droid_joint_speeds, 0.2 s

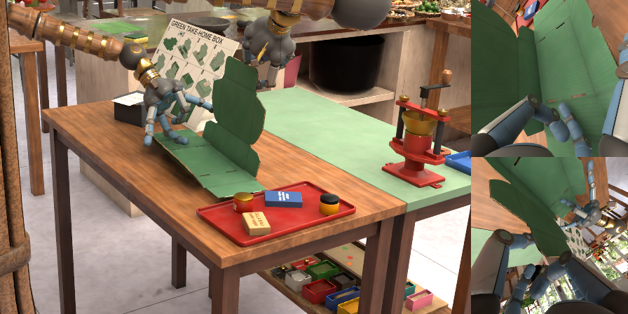R joints 50 85 -100 109 89 -42 -13, 712 -52 264, 25 61 -76, 27 71 65, 86, tips 0 -45 179, -26 0 113, 0 60 179, -60 0 179. L joints 60 63 -110 90 113 -43 11, 664 133 53, 10 -77 -63, -99 -6 -8, 195, tips 0 151 152, -26 0 114, 0 -139 161, -42 0 178. Torso joints 415. Base. Camera -630 -1225 724, 69 63 -37, 68 -73 4

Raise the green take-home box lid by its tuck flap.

[0.07, 0.12, -0.07, 0.42, -0.31, 0.09, 0.51, 0.57, 0.000, 0.000, 0.000, 0.000, 0.000, 0.000, 0.000, 0.000, 0.000, 0.000, 0.000, 0.000, -0.15, -0.01, 0.12, -0.20, 0.13, -0.33, -0.32, 0.00, 0.000, 0.000, 0.000, 0.000, 0.000, 0.000, 0.000, 0.000, 0.000, 0.000, 0.007, 0.001, -0.012, 0.000, 0.000, 0.00]
